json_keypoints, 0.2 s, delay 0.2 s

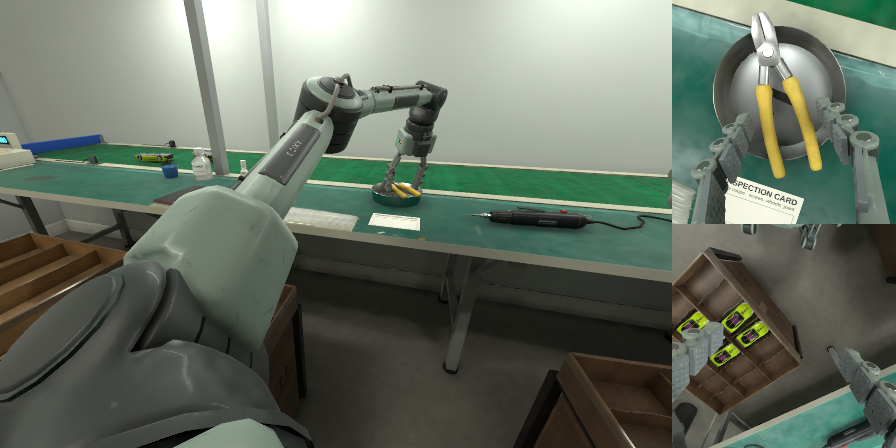R 476 68 951, 0 0 -100, 0 100 0, 116. L 649 658 804, 10 33 -94, 96 -28 0, 70. Camera 113 81 1038, 44 79 -42, 87 -49 0
{"right": {"points": [476.4, 68.4, 1070.7, 476.5, 0.5, 950.6, 476.3, 136.5, 950.8]}, "left": {"points": [637.7, 619.3, 916.4, 692.5, 645.6, 803.7, 606.5, 671.1, 803.5]}}

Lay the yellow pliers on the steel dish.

{"right": {"points": [476.3, 68.3, 1070.8, 476.4, 0.4, 950.7, 476.2, 136.4, 950.9]}, "left": {"points": [623.3, 608.9, 973.5, 678.2, 635.3, 860.8, 592.2, 660.7, 860.6]}}
